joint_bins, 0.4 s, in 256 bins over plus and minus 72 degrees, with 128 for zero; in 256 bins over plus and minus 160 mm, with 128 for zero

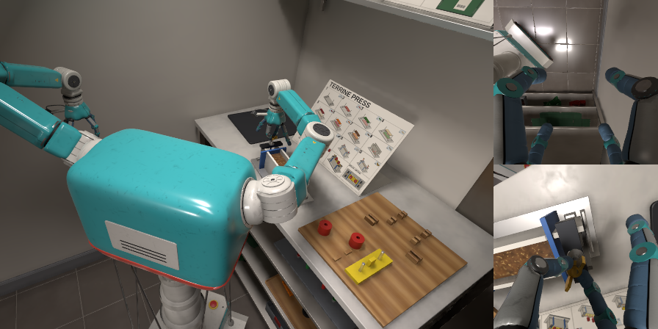R joints 85 32 -58 61 -98 101 -116, 577 -153 152, 0 0 -100, 94 -34 -1, 11, tips 0 -13 122, 75 0 122, 0 11 123, -84 0 118. L joints 40 135 -50 127 -59 68 103, 250 505 189, 0 0 -100, -7 100 0, 89, tips 0 51 123, 51 0 123, 0 -51 123, -51 0 123. Torso joints 438. Base. Camera -474 -339 831, 76 21 -62, 31 -95 6

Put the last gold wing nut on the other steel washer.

127 128 127 128 127 127 128 0 128 128 128 128 128 128 128 128 128 128 128 128 128 128 128 128 128 128 128 181 128 128 128 128 128 128 128 128 128 128 128 128 128 128 128 128
